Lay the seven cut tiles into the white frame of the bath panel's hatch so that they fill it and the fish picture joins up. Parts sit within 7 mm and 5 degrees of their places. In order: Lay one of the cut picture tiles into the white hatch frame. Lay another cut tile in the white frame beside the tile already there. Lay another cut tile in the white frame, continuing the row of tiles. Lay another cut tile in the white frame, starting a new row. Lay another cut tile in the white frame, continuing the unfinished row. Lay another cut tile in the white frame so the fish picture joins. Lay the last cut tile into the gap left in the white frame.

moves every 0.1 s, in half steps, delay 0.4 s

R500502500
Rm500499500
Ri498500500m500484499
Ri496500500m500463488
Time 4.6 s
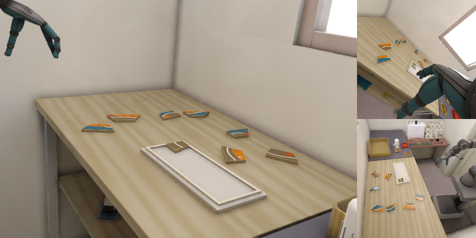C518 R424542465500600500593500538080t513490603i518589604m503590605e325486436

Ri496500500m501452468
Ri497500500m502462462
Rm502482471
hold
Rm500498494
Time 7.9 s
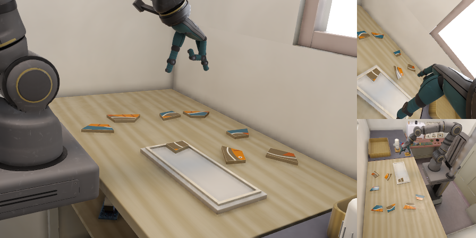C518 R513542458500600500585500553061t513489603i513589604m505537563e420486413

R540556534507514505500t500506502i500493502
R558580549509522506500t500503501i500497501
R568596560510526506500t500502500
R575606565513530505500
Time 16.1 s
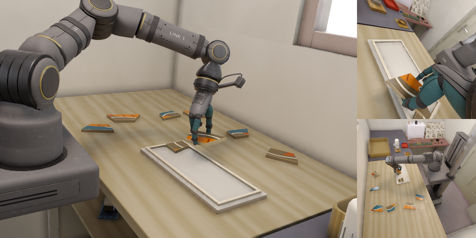C518 R525590479516599505438514423034t513508605i513571605m505538553e457522484

R500520500
hold
hold
hold
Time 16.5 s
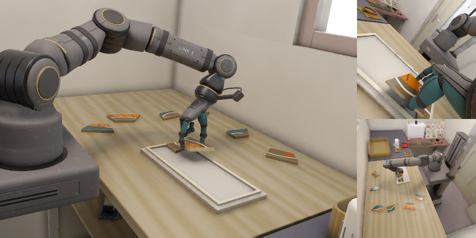C518 R520596480507599492418501443034t513508605i513571605m505538553e464529484

hold
R501510498499500497500
R503518499
R502520501
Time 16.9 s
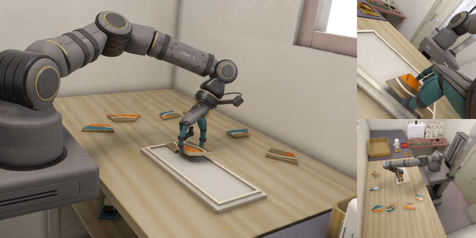C518 R520598480506599492417500445034t513508605i513571605m505538553e465531484

R502516501
R501510503
R501506503
hold
hold
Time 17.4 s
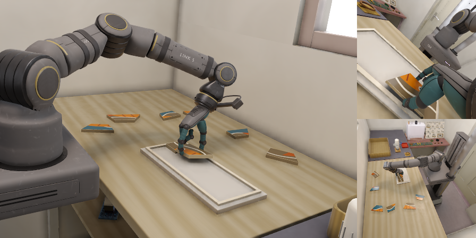C518 R521600480507599491417501445034t513508605i513571605m505538553e465532484

hold
Rt500508500i500493500
Rt499500500i500499500
Rt500499500i500501500
Rt500498500i500502500
Rt500498500i500502500
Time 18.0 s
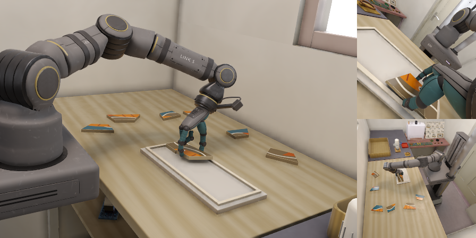C518 R521601480507599491417501445034t513508605i513571605m505538553e465532484

Rt500497500i500503500
Rt500492500i500508500m500499504
Rt500491500i500509500m500498506
Rm500499507
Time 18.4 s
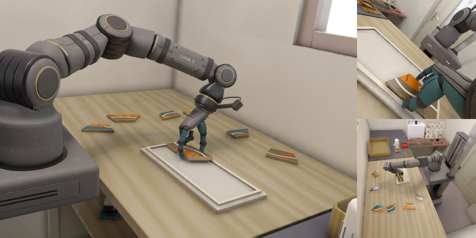C518 R521601480507599491417501445036t512506605i512572605m505538553e465532484

Rm500500505
R500496500m500500504
R500486500
R498474504498498499500
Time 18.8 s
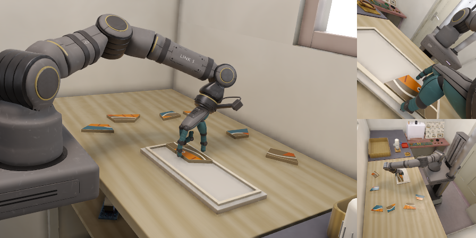C518 R521601480507599491417501445046t512499605i512580606m505537556e465532484

R494460509498494499500
R479456526496486498500e465484512
R458460550494474498500
R436472578491460494500
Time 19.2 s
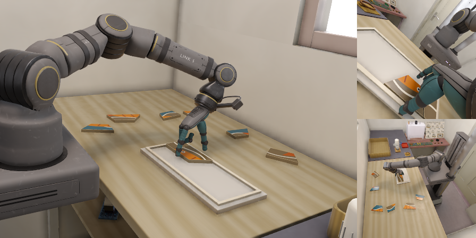C518 R521601480507599491417501445051t512496605i512583605m505536561e465532484

R415486602489448491500
R405496617490440487500
R397502625491436485500
R396502624491434485500
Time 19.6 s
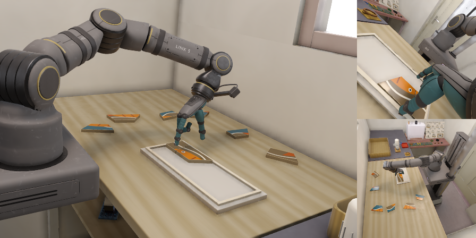C518 R518593484509599490421501439051t512496605i512583605m505536562e460529485

R396504624492434484500
R396504624493434484500
R396504624496434483500
R396504622498434484500
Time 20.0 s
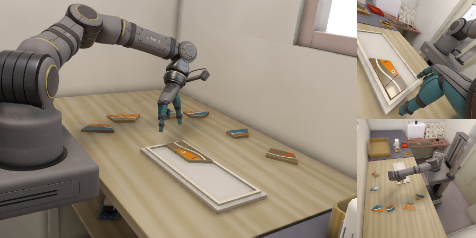C518 R506591500517598488441501419051t512496605i512583605m505536562e443528490

R397506620499434482500
R407514611500440483500
R418524596502448486500
R440534573504460491500
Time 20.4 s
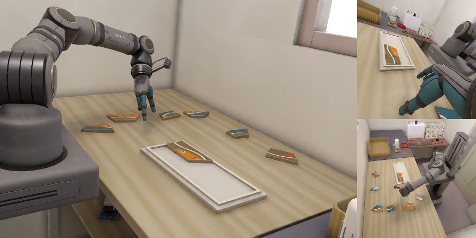C518 R489591522530595493476500403051t512496605i512583605m505536562e429532491

R462540545502474494500
R482538523
R494532509
R499522502502498501500
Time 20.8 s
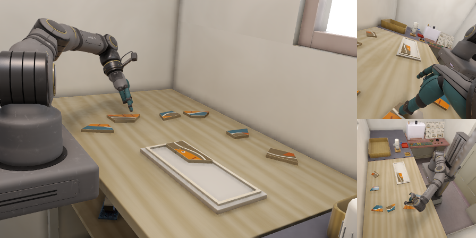C518 R472592542540591505513499401051t512496605i512583605m505536562e424540492

hold
hold
hold
hold
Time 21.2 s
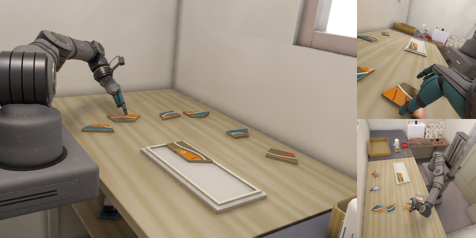C518 R466598550543590511528499404051t512496605i512583605m505536562e425547493

hold
R502516501t500502500i500497500
R501528503t500504500i500495500
R501536503500502500500
R502532501t500504500i500496500
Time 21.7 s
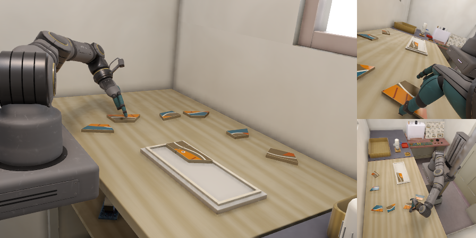C518 R465600550542590512528500404051t512496605i512583605m505536562e424546493

Rt500503500i500496500
Rt500503500i500496500
R500504500t500503500i500496500
Rt500503500i500496500
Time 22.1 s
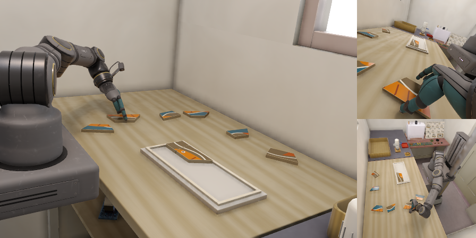C518 R466603551542590512528500404045t512499605i512578605m505536562e426549493

Rt500503500i500496500
Rt500503500i500496500
Rt500503500i500496500
Rt501500500i500498500
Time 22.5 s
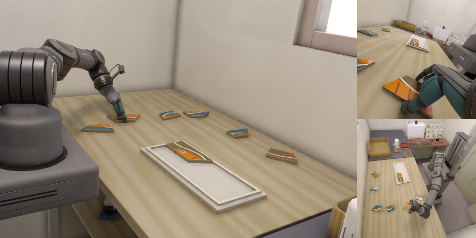C518 R466605551542590512527500404039t512503605i512573605m505536562e428551493

Rt501505500i501493500m500500499
Rt501511500i501488499m500500497
Rt500514500i501487499
Rt500515499i501486498m500500497
Rm500500497
hold
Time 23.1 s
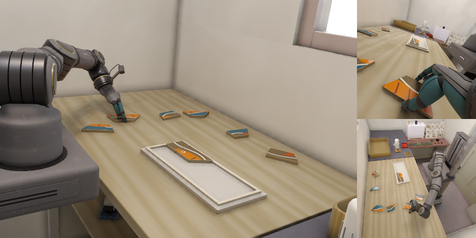C518 R466606551542590512527500404035t513505605i513569606m505536562e428551493

Rm500500497
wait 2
R500486500m500500498
R500470500
R503448499500498500500
R505434498
R512434492500492500500m500501499e458450492
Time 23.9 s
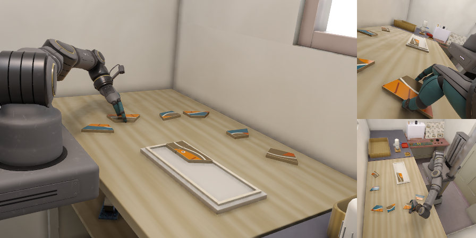C518 R466606551542590512527500404034t513506605i513568605m505536555e428551493

R521446487500486500500e448444485
R537466474499476502500e430440476
R556482462499466502500
R581496444499450502500
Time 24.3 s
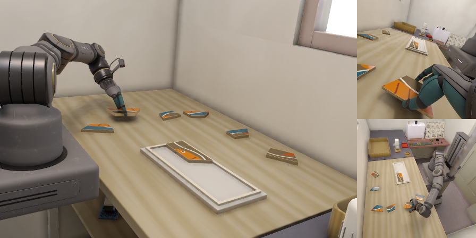C518 R466600551542590512528500404034t512506605i513568605m505536554e425546493

R600500429499438502500
R619500410497428501500
R628500399497422501500
R630500387496422500500
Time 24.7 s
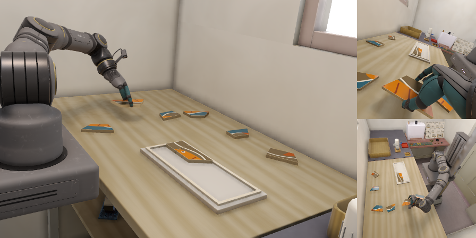C518 R471591548540590517539500408034t512506605i513568605m505537553e415537490

R626502381497422501500
R620502374496424500500
R611504370497428501500
R597504373498434499500
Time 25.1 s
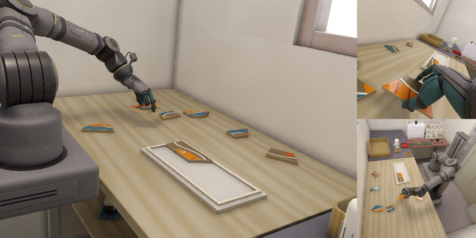C518 R489591535529591530571501430034t512506605i513568605m505537553e407522482

R582502382498440499500
R569498394498444499500e644434390
R558496405499450497500e623454388
R553496407501454498500e599472396
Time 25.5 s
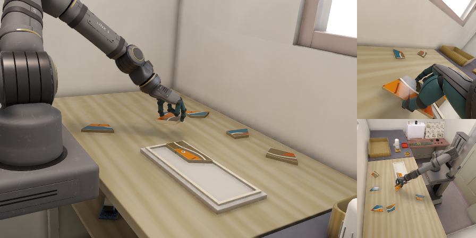C518 R509591515512592537594500467034t512506605i513568605m505537553e421503474

R550496404501454498500e580486410
R551498396498450499500
R549502384497444501500
R544512382496444500500
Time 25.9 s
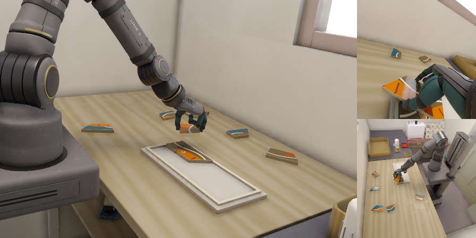C518 R521592496500593538600500500034t512506605i513568605m505537553e446491458

R537520388496446500500
R525528411497456501500
R518532440497470501500
R508530469
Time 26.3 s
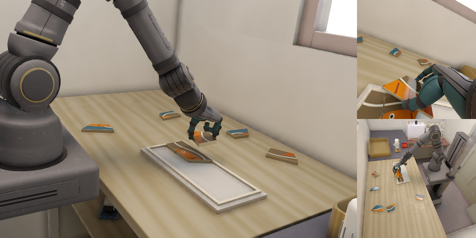C518 R529590480491593537596498529034t512506605i513568605m505537553e459490445

R505524489
R502518496
hold
hold
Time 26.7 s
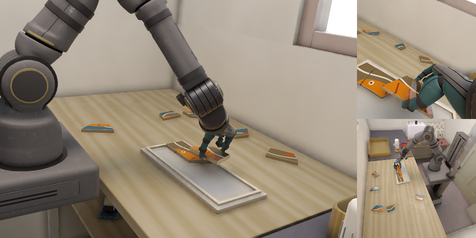C518 R533594463481593531584500554034t512506605i513568605m505537553e470495442

hold
R500504500
R498512499502500501500
R496522498
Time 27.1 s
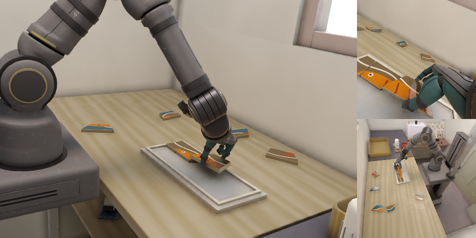C518 R534597462480593530583500555034t512506605i513568605m505537553e472497442

R496522500504500502500
R497518501
R501512503
hold
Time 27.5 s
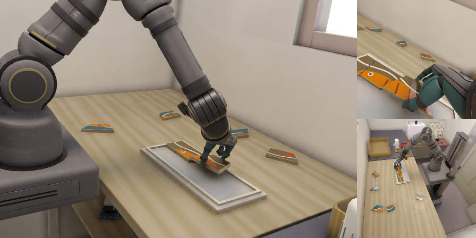C518 R534598462480593530583500555034t512506605i513568605m505537553e473497442

R504504502
R502502501
hold
hold
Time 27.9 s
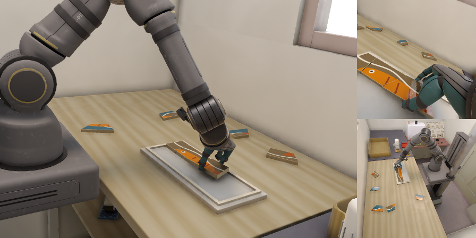C518 R533601462479593532583499555034t512506605i513568605m505537553e475499443

Rt501511500i501490499
Rt500504500i500497500
Rt500499500i500501500
Rt500499500i500501500
Rt500498500i500501500
Rt500498500i500502500
Rt500493500i500509500m500499503
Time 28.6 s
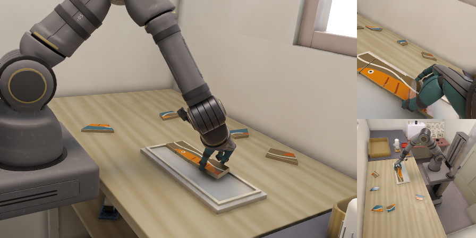C518 R534601462480593532583499555035t512505605i513569605m505537553e475499443

Rt500491500i500512500m500499506
Rt500494500m500499506
Rm500500505
Rt501500500m500500504
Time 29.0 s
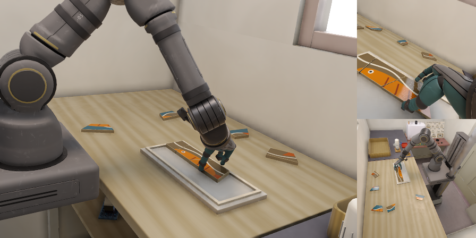C518 R534601462480593532583499555039t512503605i512571605m505537553e475499443

R500492500
R502480501
R507464505498498499500
R518456514494494498500
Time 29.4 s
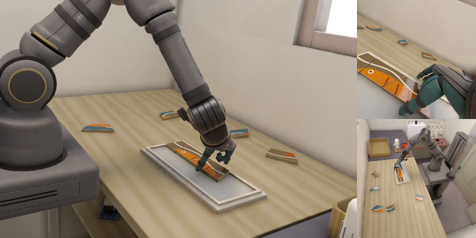C518 R534601462480593532583499555051t512496605i512583605m505536560e475499443

R543456533487486490500
R571462555478478485500
R603476576471470475500
R624488594467464469500
